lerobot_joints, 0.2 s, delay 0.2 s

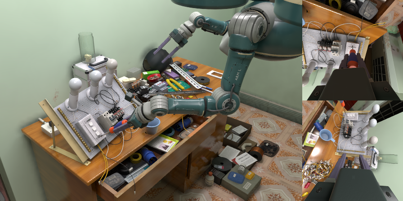R joints 52 8 -57 88 -137 65 127, 439 96 431, 44 57 -69, 75 19 63, 42. L joints -3 9 46 91 -141 54 -29, 347 453 274, 74 16 -65, -36 92 -18, 25. Torso joints 684. Camera -317 1025 909, 56 -65 -51, -75 -66 0
{"right_j1.pos": 52.5, "right_j2.pos": 8.2, "right_j3.pos": -56.5, "right_j4.pos": 88.1, "right_j5.pos": -137.4, "right_j6.pos": 64.5, "right_j7.pos": 127.5, "right_grip.pos": 53, "left_j1.pos": -3.3, "left_j2.pos": 9.0, "left_j3.pos": 46.2, "left_j4.pos": 90.5, "left_j5.pos": -140.7, "left_j6.pos": 54.5, "left_j7.pos": -28.6, "left_grip.pos": 32, "t1.pos": 684.1}

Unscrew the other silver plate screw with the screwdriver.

{"right_j1.pos": 52.5, "right_j2.pos": 8.2, "right_j3.pos": -56.5, "right_j4.pos": 88.0, "right_j5.pos": -137.3, "right_j6.pos": 64.5, "right_j7.pos": 127.4, "right_grip.pos": 53, "left_j1.pos": 10.5, "left_j2.pos": -0.2, "left_j3.pos": 61.7, "left_j4.pos": 90.7, "left_j5.pos": -150.6, "left_j6.pos": 65.1, "left_j7.pos": 13.4, "left_grip.pos": 0, "t1.pos": 683.8}
